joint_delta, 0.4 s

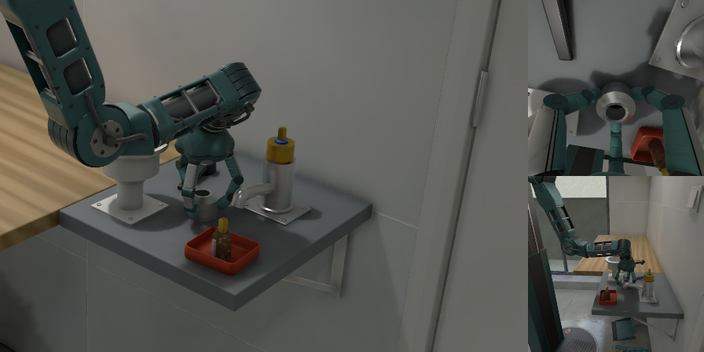R joints 1 14 86 40 -96 98, 462 67 903, 0 0 -100, -5 -100 0, 50, tips 0 -33 152, 29 17 152, -28 16 152. Torso joints 814. Base. Camera -416 -964 1606, 64 64 -43, 73 -68 8

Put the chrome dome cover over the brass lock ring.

R500501524502480517484t500534484i460477474m540477473 B500500500
